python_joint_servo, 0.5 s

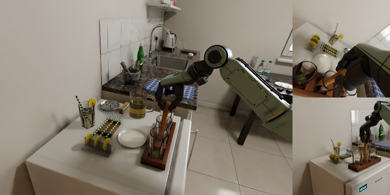R joints 26 -10 129 7 -80 -12, 470 -139 196, 5 -4 -100, 97 -22 6, 13, tips 19 39 148, 30 69 149, 8 73 149, -14 52 68. Torso joints 826. Camera 407 459 527, 22 -87 -45, -95 -29 9
arm.servo_j([0.448, -0.171, 2.257, 0.128, -1.394, -0.209])
arm.gripper.move(0.013)
arm.move_thumb(0.019, 0.039, 0.148)
arm.move_index(0.030, 0.069, 0.149)
arm.move_middle(0.008, 0.073, 0.149)
arm.move_ring(-0.014, 0.052, 0.068)
torso.move(0.826)

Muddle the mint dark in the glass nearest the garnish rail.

arm.servo_j([0.449, -0.171, 2.258, 0.128, -1.401, -0.210])
arm.gripper.move(0.001)
arm.move_thumb(0.023, 0.070, 0.135)
arm.move_index(0.027, 0.054, 0.143)
arm.move_middle(0.007, 0.056, 0.141)
